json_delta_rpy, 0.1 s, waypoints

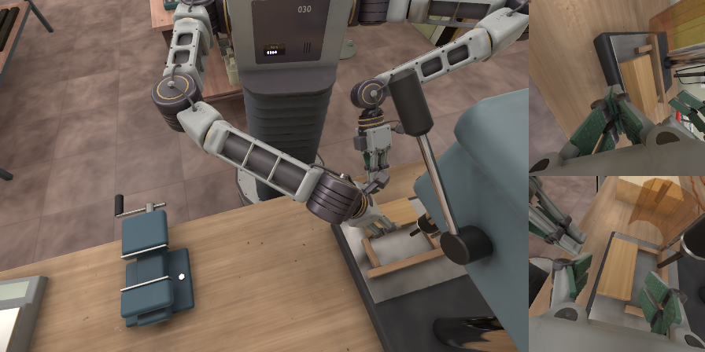R 621 181 1071, -16 66 -73, 97 23 0, 86. L 508 224 1030, 69 17 -70, 68 16 71, 0. Camera 848 -85 1655, -51 -1 -86, 4 100 -4

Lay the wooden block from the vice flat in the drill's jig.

{"right": {"position": {"x": -8.0, "y": -41.3, "z": 15.1}, "rotation": {"roll": 0.1, "pitch": 0.0, "yaw": 0.1}, "grip": 1.00}, "left": {"position": {"x": 27.0, "y": -5.9, "z": -14.4}, "rotation": {"roll": 0.0, "pitch": -0.1, "yaw": -0.1}}}
